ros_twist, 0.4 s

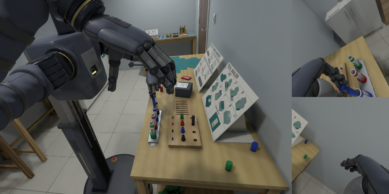R 410 -380 519, 0 0 -100, 100 0 0, 96, tips 15 -12 123, 21 106 124, 4 106 125, -13 107 122, -28 104 102. L 360 102 205, 3 -1 -100, -22 97 -2, 8, tips 15 -33 124, 24 -55 126, 6 -58 126, -10 -42 56, -22 -42 51. Base. Camera 475 -653 657, -17 84 -52, 98 12 -13

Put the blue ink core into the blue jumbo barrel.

right_twist: {linear: {x: 0.000, y: 0.000, z: 0.000}, angular: {x: 0.00, y: 0.00, z: 0.00}}
right_gripper: {position: 0.096}
right_thumb: {thumb_x: 0.000, thumb_y: 0.000, thumb_z: 0.000}
right_index: {index_x: 0.000, index_y: 0.000, index_z: 0.000}
right_middle: {middle_x: 0.000, middle_y: 0.000, middle_z: 0.000}
right_ring: {ring_x: 0.000, ring_y: 0.000, ring_z: 0.000}
right_little: {little_x: 0.000, little_y: 0.000, little_z: 0.000}
left_twist: {linear: {x: -0.001, y: -0.007, z: -0.005}, angular: {x: -0.01, y: 0.06, z: 0.00}}
left_gripper: {position: 0.000}
left_thumb: {thumb_x: 0.000, thumb_y: 0.000, thumb_z: 0.000}
left_index: {index_x: 0.000, index_y: 0.000, index_z: 0.000}
left_middle: {middle_x: 0.000, middle_y: 0.000, middle_z: 0.000}
left_ring: {ring_x: 0.000, ring_y: 0.000, ring_z: 0.000}
left_little: {little_x: 0.000, little_y: 0.000, little_z: 0.000}
cmd_vel: {linear: {x: 0.000, y: 0.000}, angular: {z: 0.000}}
